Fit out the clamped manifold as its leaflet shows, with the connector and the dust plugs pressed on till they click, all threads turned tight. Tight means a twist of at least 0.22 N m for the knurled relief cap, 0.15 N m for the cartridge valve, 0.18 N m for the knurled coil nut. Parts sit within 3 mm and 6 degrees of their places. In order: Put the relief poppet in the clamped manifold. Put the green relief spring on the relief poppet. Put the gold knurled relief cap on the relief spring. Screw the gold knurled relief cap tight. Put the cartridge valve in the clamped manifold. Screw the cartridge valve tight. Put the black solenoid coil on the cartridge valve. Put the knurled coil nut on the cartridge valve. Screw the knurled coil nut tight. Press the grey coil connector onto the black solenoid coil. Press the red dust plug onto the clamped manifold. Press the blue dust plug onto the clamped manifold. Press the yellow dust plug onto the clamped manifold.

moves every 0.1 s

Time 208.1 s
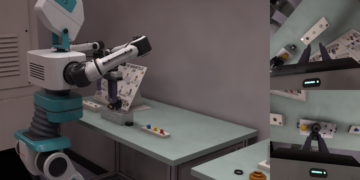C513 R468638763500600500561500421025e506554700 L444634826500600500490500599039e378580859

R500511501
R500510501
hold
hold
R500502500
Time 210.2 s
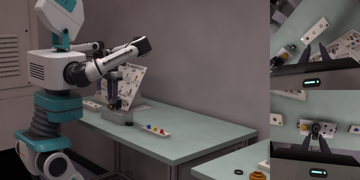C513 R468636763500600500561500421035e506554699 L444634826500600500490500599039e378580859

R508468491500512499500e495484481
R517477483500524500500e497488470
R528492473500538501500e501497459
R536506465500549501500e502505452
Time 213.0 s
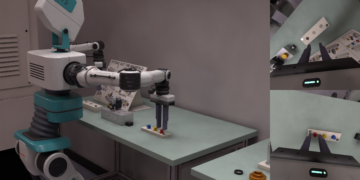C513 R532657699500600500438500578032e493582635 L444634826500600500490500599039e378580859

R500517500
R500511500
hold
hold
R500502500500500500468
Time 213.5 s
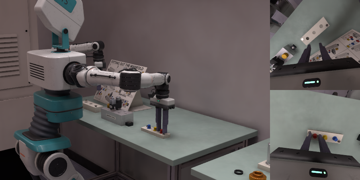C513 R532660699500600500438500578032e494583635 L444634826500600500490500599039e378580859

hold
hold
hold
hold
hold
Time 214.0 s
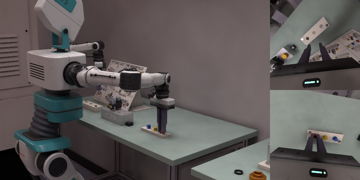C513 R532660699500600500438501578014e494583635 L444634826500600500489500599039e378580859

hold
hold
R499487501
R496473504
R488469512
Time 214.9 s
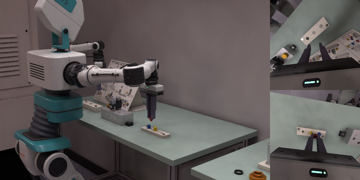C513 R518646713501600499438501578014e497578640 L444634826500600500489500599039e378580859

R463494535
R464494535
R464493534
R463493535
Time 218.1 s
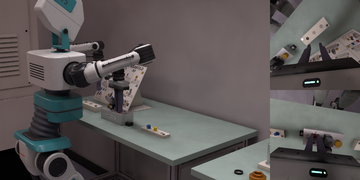C513 R477649753500600500438500578014e510562688 L444634826500600500489500599039e378581859

hold
R500497500
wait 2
R500497500500500500510
R500497500500500500507
hold
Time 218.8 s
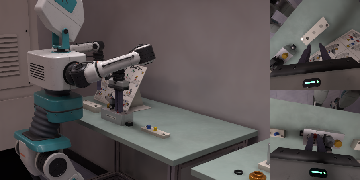C513 R477649753500600500438500578014e510562688 L444634826500600500489500599039e378580859

hold
hold
hold
hold
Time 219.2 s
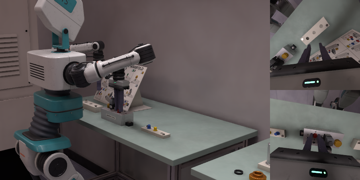C513 R477648753500600500438500578021e510562688 L444634826500600500490500599039e378580859

hold
R502486497500500500511
R507473493
R521480482
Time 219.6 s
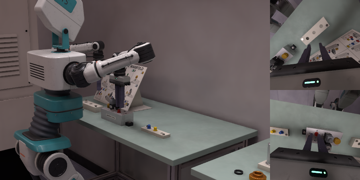C513 R480641751500600500438500578021e509560684 L444634826500600500490500599039e378580859

R535495470
R542505464e496514449
R543507463
R543507464
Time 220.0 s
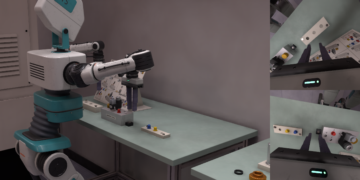C513 R497643735500600501438499578032e507566663 L444634826500600500489500599039e378580859

R542507463
R542508463
R540510465
R530516475
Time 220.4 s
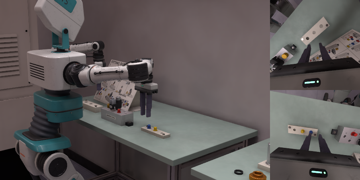C513 R514647720499600501438499578032e502575647 L444634826500600500490500599039e378580859

R517521486
R507517495
R502509499
R500504500
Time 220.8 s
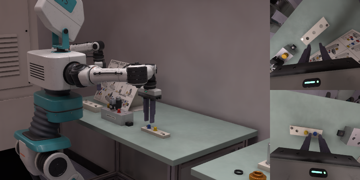C513 R517653717500600500438500578032e501578644 L444634826500600500489500599039e378580859

hold
hold
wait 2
R500506501
R500512501
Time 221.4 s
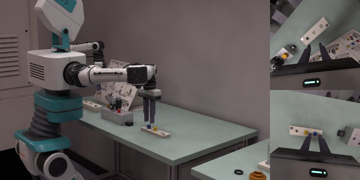C513 R517654718500600500438500578032e501578645 L444634826500600500489500599039e378580859

R500517500e501500501
R500517500
R500510500
hold
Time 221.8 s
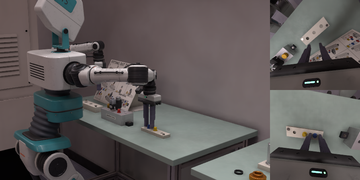C513 R517660718500600500438500578032e501578646 L444634826500600500490500599039e378580859

R500501500500500500468
hold
hold
hold
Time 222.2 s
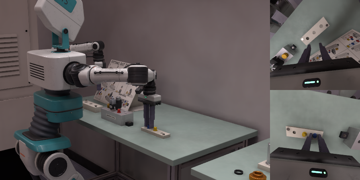C513 R517660718500600500438500578016e501578646 L444634826500600500490500599039e378580859

hold
hold
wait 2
R500488500
R498474503
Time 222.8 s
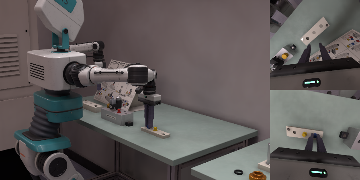C513 R517658718500600500438500578014e501578645 L444634826500600500489500599039e378580859

R490468512
R482472522
R476480531e511480526
R472486537
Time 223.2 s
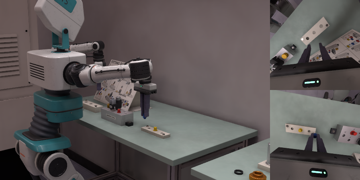C513 R511646727500600500438500578014e504572652 L444634826500600500489500599039e378580859

R470490538
R469491538
R469490538
R470490538e504483543
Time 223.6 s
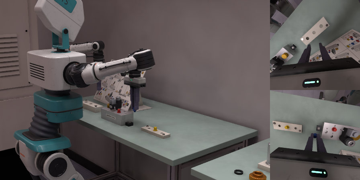C513 R497642743501600499438501578014e509565670 L444634826500600500489500599039e378580859

R470491539e501483545
R472494536e499488543
R480505525e500497530
R490515513e501503517
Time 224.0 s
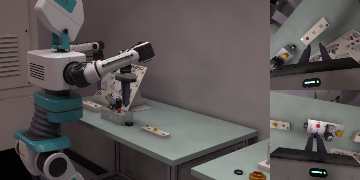C513 R486640758500600499438501578014e509560688 L444634826500600500489500599039e378580859

R497515505
R499508501
R500503500
R500501500
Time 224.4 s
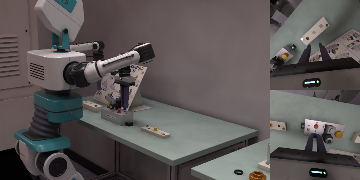C513 R485645759500600500438500578014e510561690 L444634826500600500490500599039e378580859

R500501500
hold
hold
hold
R501502500
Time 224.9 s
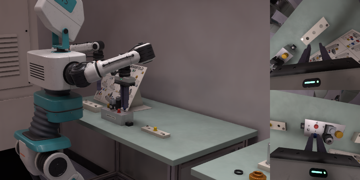C513 R485645759500600500438500578014e510561690 L444634826500600500489500599039e378580859

R501504499
R501506499
R500507500
R500507500
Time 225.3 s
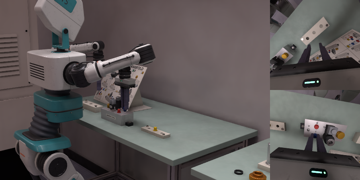C513 R485647759500600500438500578014e510562691 L444634826500600500489500599039e378580859

R500508500
R500508499
R500507499
R500507499
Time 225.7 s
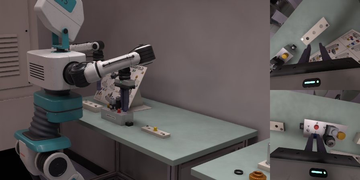C513 R485649759500600500438500578014e511563691 L444634826500600500489500599039e378580859

hold
hold
R500503499
R500499499
R500498499
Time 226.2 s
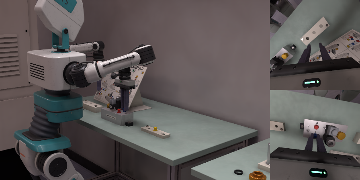C513 R485649759500600500438500578014e511563691 L444635826500600500489500599039e378581859

hold
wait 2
R500497499500500500510
R500497499500500500507
hold
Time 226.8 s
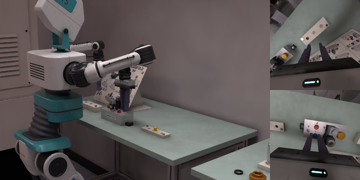C513 R485649759500600500438500578024e511563690 L444634826500600500489500599039e378580859

R500498500
hold
hold
hold
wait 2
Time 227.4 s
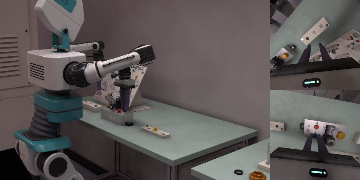C513 R485648759500600500438500578021e510563690 L444634826500600500490500599039e378580859

R502485497500500500511
R506473492
R517480479
R529495465
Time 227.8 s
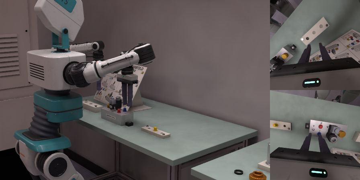C513 R491641753500600500438500578032e510561683 L444634826500600500489500599039e378580859

R534503458e497511449
R535505457
R534505457
R534506457
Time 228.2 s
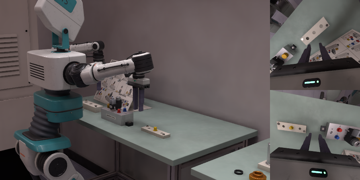C513 R505643734500600501438499578032e507568661 L444634826500600500489500599039e378580859

R535506457
R535506457
R534506457
R533508460
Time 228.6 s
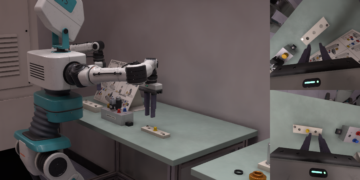C513 R520646715499600501438499578032e500577644 L444634826500600500489500599039e378580859

R524515471
R513521484
R505516494
R502508499
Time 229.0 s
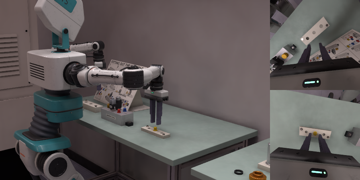C513 R525652708500600500438499578032e497581639 L444634826500600500489500599039e378580859

R500504501
hold
hold
hold
hold
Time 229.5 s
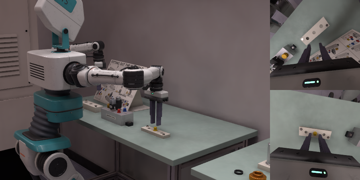C513 R525653708500600500438500578032e497581639 L444634826500600500489500599039e378580859

R499505500e500497501
R499512499500499500500
R499516500
R499518500
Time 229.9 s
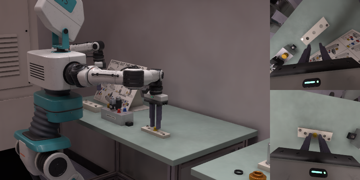C513 R525658708500600500437500578032e497581639 L444634826500600500490500599039e378580859

R500511500
hold
R500500500
R500500500500500500468
hold
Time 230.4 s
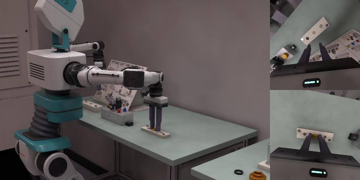C513 R525660708500600500437500578032e497581639 L444634826500600500490500599039e378580859

hold
hold
hold
hold
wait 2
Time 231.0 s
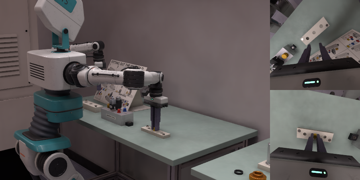C513 R525660708500600500437500578014e497581639 L444634826500600500489500599039e378580859

R499486501
R497471504
R488468513
R478473522
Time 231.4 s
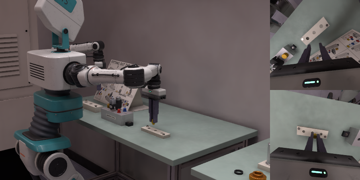C513 R521649712500600500437500578014e497579640 L444634826500600500489500599039e378580859

R471481530
R466487535e514481526
R464491537e514478530
R464491537
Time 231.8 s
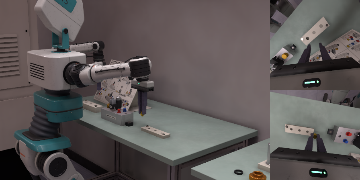C513 R507644727500600499437501578014e503572651 L444634826500600500489500599039e378580859

R464491537
R465491537
R465491536
R467494534e504483542
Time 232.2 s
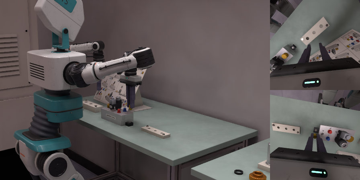C513 R492640743500600499437501578014e508564669 L444634826500600500489500599039e378580859

R476505525
R487515514
R495515505
R499508501
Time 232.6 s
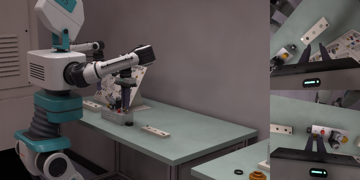C513 R486645749500600500437500578014e510562679 L444634826500600500490500599039e378581859

R500503500
R501502500
hold
hold
hold
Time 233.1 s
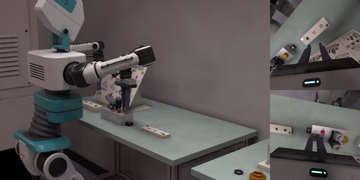C513 R487645749500600500437500578014e510563679 L444634826500600500489500599039e378581859

R500502500
R501504500
R501506500
R501507500
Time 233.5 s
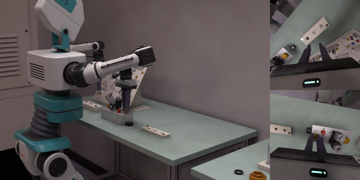C513 R487647749500600500437500578014e510564679 L444634826500600500489500599039e378581859

R500507500
R500507500
R500510500
R500509500
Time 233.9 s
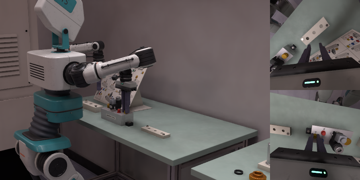C513 R487649749500600500437500578014e511565680 L444634826500600500489500599039e378581859

R501507500
hold
hold
R501502499
R501498499
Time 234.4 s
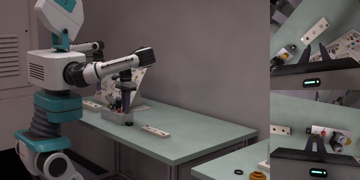C513 R487649749500600500437500578014e511565680 L444635826500600500489500599039e378581859

R501497499
hold
hold
hold
R501497500500500499510
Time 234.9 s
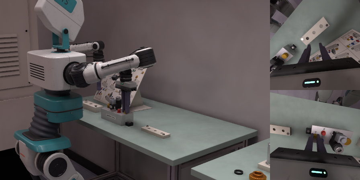C513 R487649749500600500437499578014e511565680 L444634826500600500489500599039e378581859

R501497500500500499507
hold
hold
R500499500
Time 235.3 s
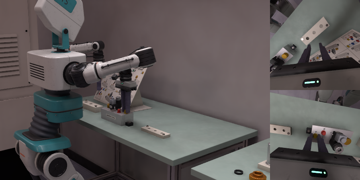C513 R487649749500600500437500578021e511564680 L444634826500600500490500599039e378580859

hold
hold
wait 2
R501486499
R503472495500500500529
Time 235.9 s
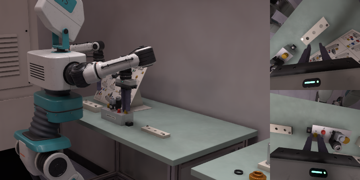C513 R487644749501600501437500578021e510564679 L444634826500600500490500599039e378581859

R510469483e493490475
R517474470
R522478462
R524480459
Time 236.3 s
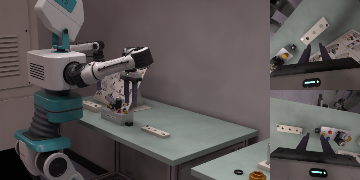C513 R495633736500600501437499578050e506563663 L444634826500600500489500599039e378580859

R524482458
R523483459
R519486467
R514490476
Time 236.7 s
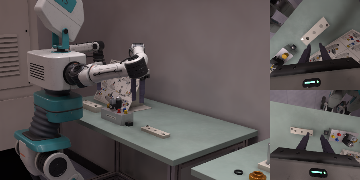C513 R503626720500600501437499578050e500570646 L444634826500600500489500599039e378580859

R508494487
R503498495
hold
hold
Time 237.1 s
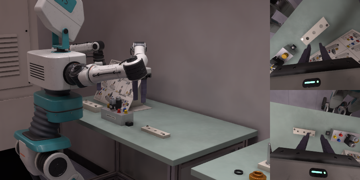C513 R505625717500600501437500578050e499571643 L444634826500600500489500599039e378580859

hold
hold
hold
hold
